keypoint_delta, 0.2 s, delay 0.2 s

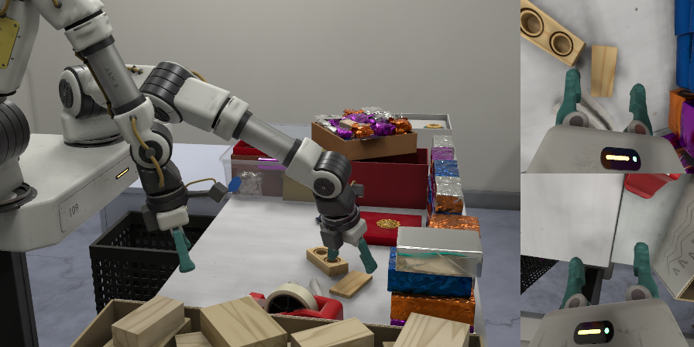R -137 471 1010, 20 98 3, 18 -1 -98, 72. L 156 544 1126, 24 94 24, 72 0 -70, 72. Camera 605, -1 31 95, 100 2 0

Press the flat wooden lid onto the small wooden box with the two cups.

R500500500500500500500500500 L498540502498501500498500500
